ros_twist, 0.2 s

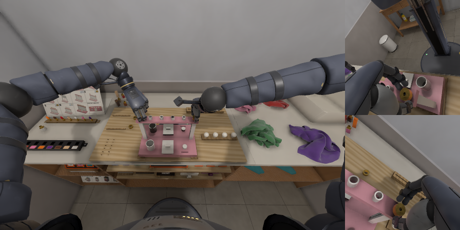R 491 -107 1043, 0 -1 -100, 100 -2 0, 28, tips 14 24 125, 24 67 125, 7 68 125, -10 40 60, -22 40 54. L 491 163 1045, 0 0 -100, 75 66 0, 28, tips 15 -25 124, 23 -68 126, 6 -68 125, -10 -41 61, -22 -39 56. Base. Head 0 48. Camera 128 1 1457, 67 0 -74, 0 -100 0

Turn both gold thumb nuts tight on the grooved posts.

right_twist: {linear: {x: -0.003, y: -0.002, z: -0.001}, angular: {x: 0.02, y: 0.00, z: 1.84}}
right_gripper: {position: 0.028}
right_thumb: {thumb_x: 0.000, thumb_y: 0.000, thumb_z: 0.000}
right_index: {index_x: 0.000, index_y: 0.004, index_z: 0.005}
right_middle: {middle_x: -0.005, middle_y: -0.002, middle_z: 0.000}
right_ring: {ring_x: 0.000, ring_y: 0.000, ring_z: 0.000}
right_little: {little_x: 0.004, little_y: -0.010, little_z: 0.012}
left_twist: {linear: {x: -0.001, y: -0.002, z: 0.000}, angular: {x: 0.02, y: 0.00, z: 0.19}}
left_gripper: {position: 0.029}
left_thumb: {thumb_x: 0.000, thumb_y: 0.000, thumb_z: 0.000}
left_index: {index_x: 0.000, index_y: -0.006, index_z: 0.000}
left_middle: {middle_x: 0.000, middle_y: 0.000, middle_z: 0.000}
left_ring: {ring_x: 0.000, ring_y: 0.000, ring_z: 0.009}
left_little: {little_x: -0.002, little_y: 0.000, little_z: 0.005}
cmd_vel: {linear: {x: 0.000, y: 0.000}, angular: {z: 0.00}}
head: {pan: 0.00, tilt: 0.00}
